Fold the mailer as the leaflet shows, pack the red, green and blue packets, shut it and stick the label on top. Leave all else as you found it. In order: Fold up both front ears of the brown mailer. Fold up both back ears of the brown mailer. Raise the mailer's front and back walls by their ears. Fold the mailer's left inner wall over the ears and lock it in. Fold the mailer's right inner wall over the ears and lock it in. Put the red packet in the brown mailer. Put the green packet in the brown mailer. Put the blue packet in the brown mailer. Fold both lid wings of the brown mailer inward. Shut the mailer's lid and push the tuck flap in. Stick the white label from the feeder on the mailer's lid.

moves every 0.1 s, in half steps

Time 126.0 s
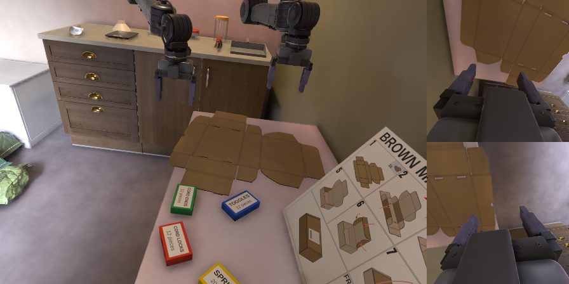C532 R476582440500600500400500507094e432509517 L564566449500600500400500507094e541518537

R500500500500500500460 L500500500500500500460
R486502529500500503460 L489508515500500500460
R463506578500502503460 L476520539500502500460
R447512614501504504500 L465532559500502503500
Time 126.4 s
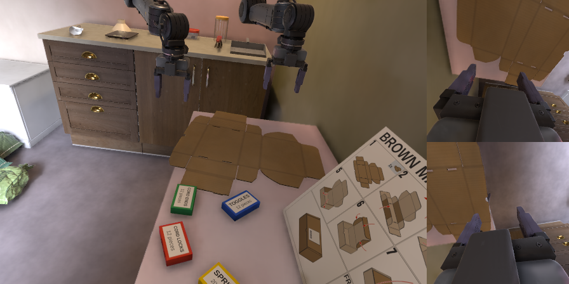C532 R472582447499600500400499508081e428513525 L561568453500600500400500508094e540518541

R444512619501504507460 L462532562500502503500
R448512612500502506460 L464528555500502503460
R448514612500502503473 L465530554501502501460
R446520612 L464532558501502501469
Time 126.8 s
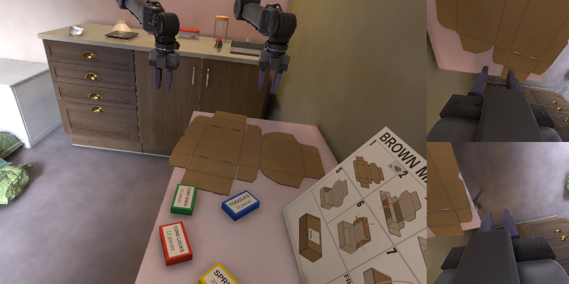C532 R460585473495600500401495510025e413518548 L553575466498600500400498509042e535517554

R449526610501502499500 L464530558500502503500
R450530608502504496500 L464530558
R449534607500504494500 L465530557501502501500
R449538607499502493500 L465530557501502501500
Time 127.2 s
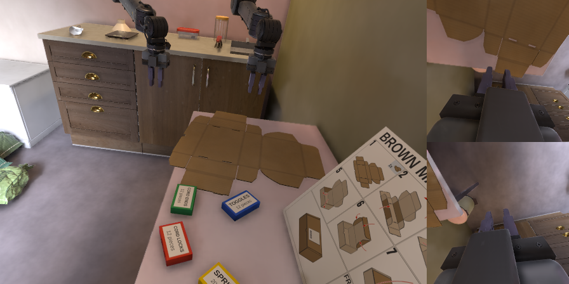C532 R448593500499600500401499513025e400514569 L544583480497600501401497511026e532514567

R449538607498502491500 L464530555500502503500
R450538608499504493500e444454578 L464530558500502503500
R450538608500504492500e448452567 L464530558
R450538605500502492500e451448562 L476522541
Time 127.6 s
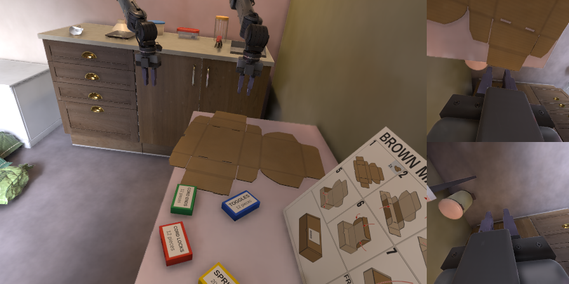C532 R438600521504600499401504515025e388504587 L537589491495600501401495512026e531509578

R450536605500502492500 L489510518
R463526575499502493500
R484512533
R498502504
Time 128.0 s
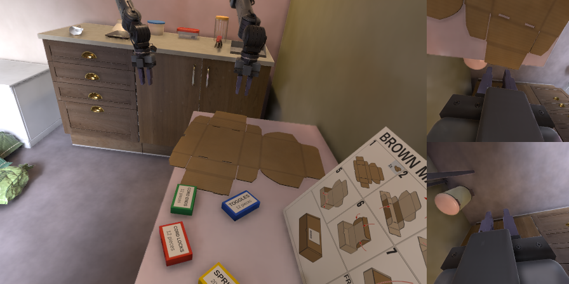C532 R430605537509600498402509516025e381496595 L536590494495600501401495512026e531508579

hold
hold
L499500499499502501500
L495500491497502500500
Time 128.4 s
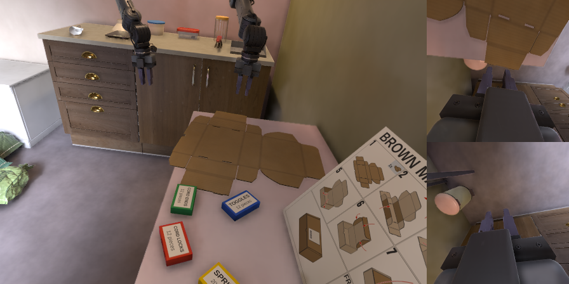C532 R431605537509600499402509516025e381496595 L536590493495600500401495513026e530508579

L487500482496500498500
L478500474492502497500e540506493
L466500469489502497500e557508494
L457504474489502500500e566506489
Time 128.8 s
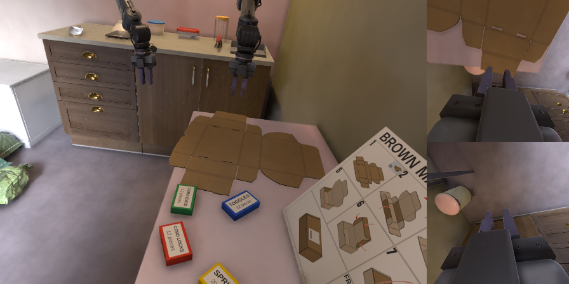C532 R431605537509600499402509516025e381496595 L530590487497600494401498514026e538509578

L447510484489504502500e573502485
L443514503490504504500e580498484
L444520524493504504500e583494481
L448528547497504506500e584490480
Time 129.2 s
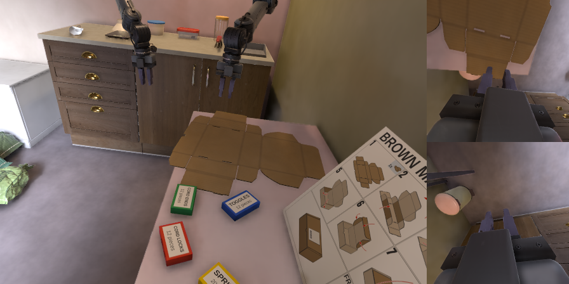C532 R431605537509600499402509516025e381496595 L519593489496599488401498517026e557509574

L460534569503504506500e583484478
L476536587508502506500e579480476
L493536596511500506500e573478479
L506532595513500505500e563476480
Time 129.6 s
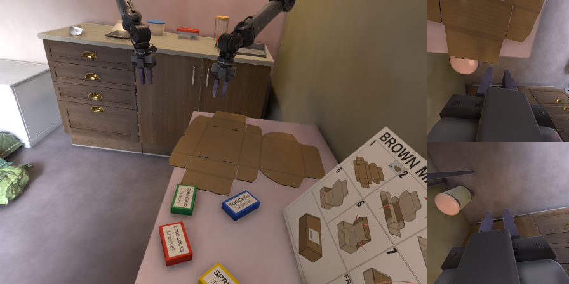C532 R431605537509600499402509516025e381496595 L514602509492599493402493518026e575505568

L515526587513498502500e552478482
L518520573511498500500e539482486
L515512552510498499500e524488491
L507506526506500500500e512494495
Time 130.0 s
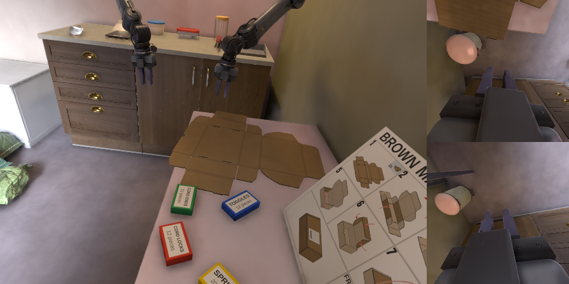C532 R431605537509600499402509516025e381496595 L517605522492600500402492516026e584501565

L502502509
hold
hold
hold
B501499503
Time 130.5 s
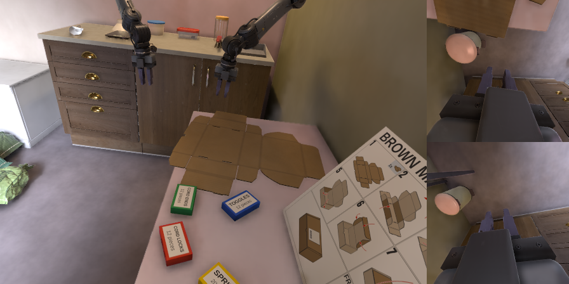C532 R431605537509600499402509516025e381496595 L518605523491600501402491516026e584501565

B503497508
B506494516
B509491523
B512488530
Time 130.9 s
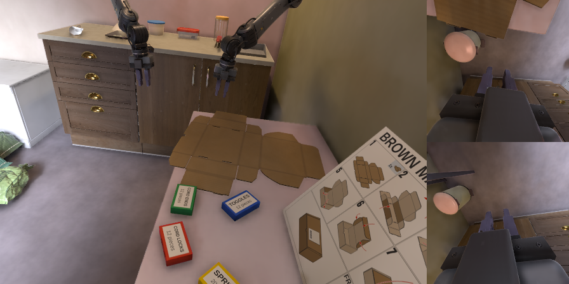C532 R429605532509600499401509510025e377496588 L516605523491600501401491511026e581501567

B515486536
B517484543
L500500497 B519481549
B521479554
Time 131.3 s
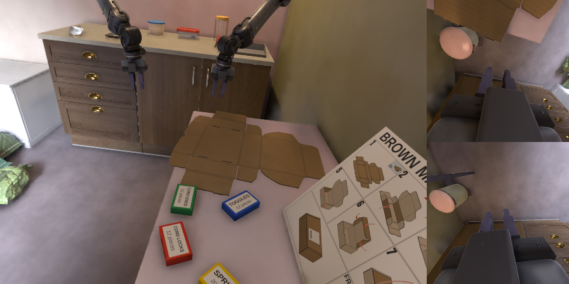C532 R424605518509600500400509496025e366496568 L512605521491600500400491497026e571501573

B524478559
B526476564
B528475569
B529474572
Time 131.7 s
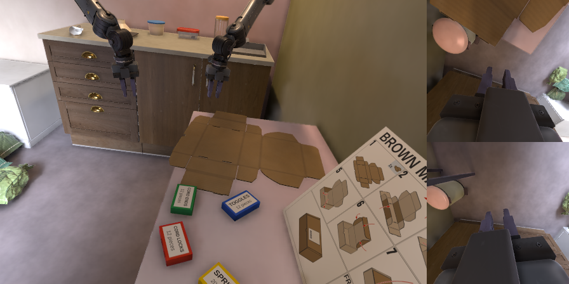C532 R422605496508600502403509476025e355496535 L507605517491600498403491477026e555501580

B530472576
B532471578
B533470580
B533470581
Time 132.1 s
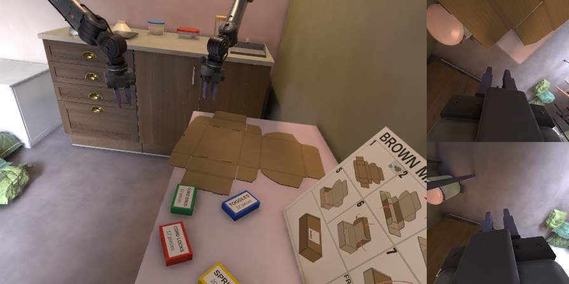C532 R425605470508600504412509454025e351496493 L503605511492600496412491454026e534501584

B533470582
B534470583
B534470583
B533471581
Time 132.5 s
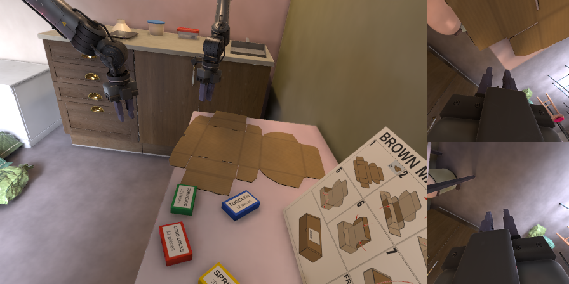C532 R434605445506600506426509433025e357496448 L500605504494600494426491433026e511501583

B532472579
B531472577
B530472574
B529474570
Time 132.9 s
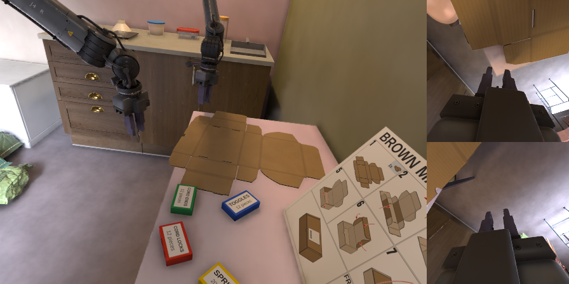C532 R449605424505600507444509418025e373496409 L498605497495600493444491418026e491501576

B527475567
B525477562
B522479557
B520481552
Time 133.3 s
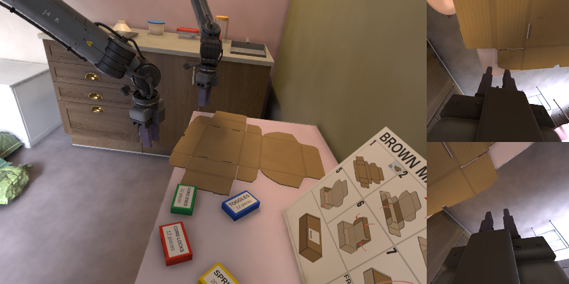C532 R463605411503600508460509409025e393496380 L498605492497600492460491409026e476501568

B518483546
B516485539
B513487533
B510489527
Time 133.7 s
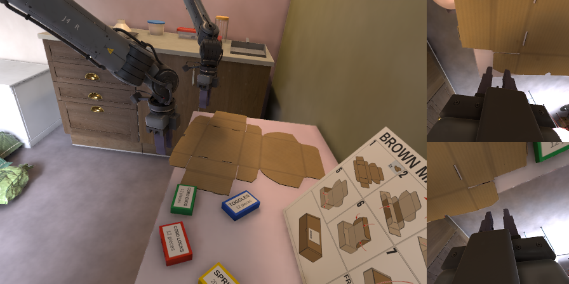C532 R474605404502600508471509405025e408496364 L499605488498600492471491405026e468501561

B508492520
B505495513
hold
hold
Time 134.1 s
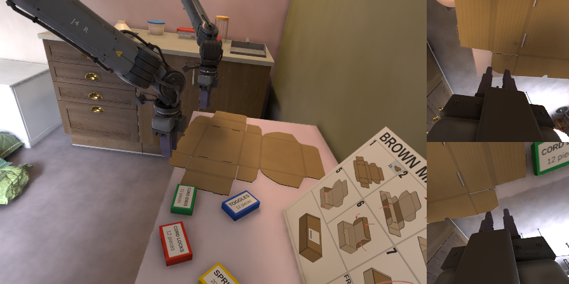C532 R477605402502600509474509404025e414496359 L499605487498600492474491404026e465501558

hold
hold
hold
hold
R510516502500498500500 L501524501499496501500
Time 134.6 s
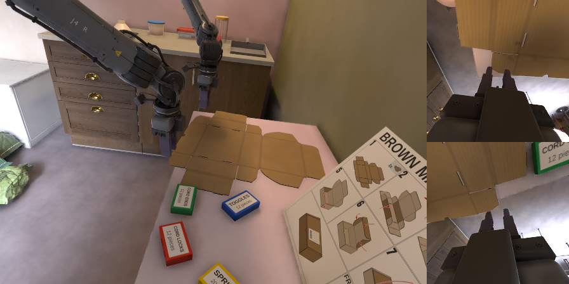C532 R476605402502600509474509404025e414496359 L499605488498600492474491404026e465501558

R517532504501496499500 L506548503497494500500
R522536504503496500500 L508554503497492500500
R520536504503494500500 L507550502496492501500
R520536504 L500530494
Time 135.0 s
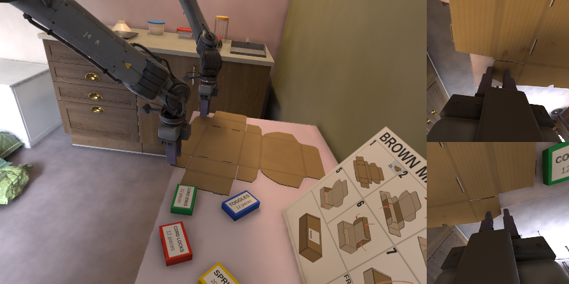C532 R481613403502599510478510403025e419501362 L500616488498599489479489403026e466504553

R517534504501496499500 L499510490
R512520508 L498504489500500500500
R505504509 L499502490
R504498507496500501500 L498498491503500500500
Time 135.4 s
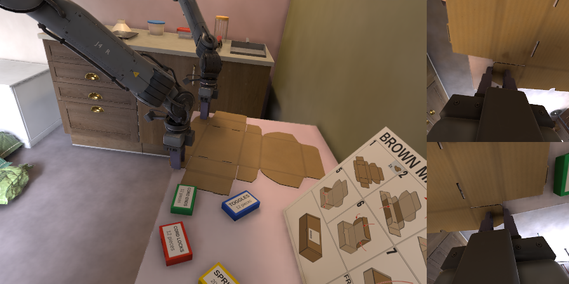C532 R483617405502599511480511403026e423504364 L500617487498599490480490403026e466505552

R503492506493500501500 L499492493506500497500
R501484507 L498482491
R500478508500500500500 L498476491500502500500
R500474511 L498474489
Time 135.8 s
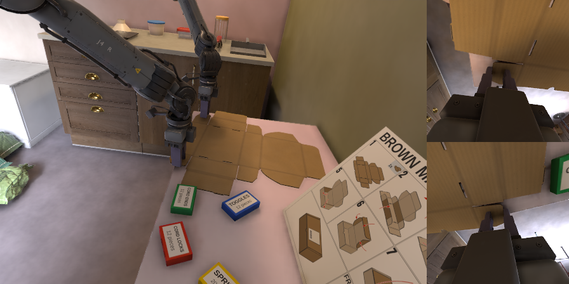C532 R484614405501600506479506402026e422504364 L500614487499600494480494402027e466504553

R501472513 L496474487
R502476514 L495476486
R502480514504500499500 L496480487496500501500
R500490500513498496500 L499490499486500502500
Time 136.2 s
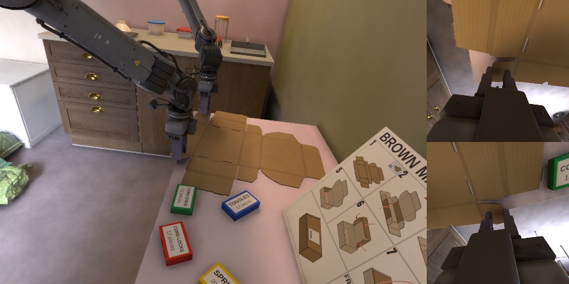C532 R484609406501600507479507402026e421502363 L500609485499600494480494402026e465503554

R496502487523498495500 L502502511477500505500
R494528481527500494500 L503526519473500506500
R496546487526500495500 L502546514473500506500
R501532501517500498500 L499534501484500504500
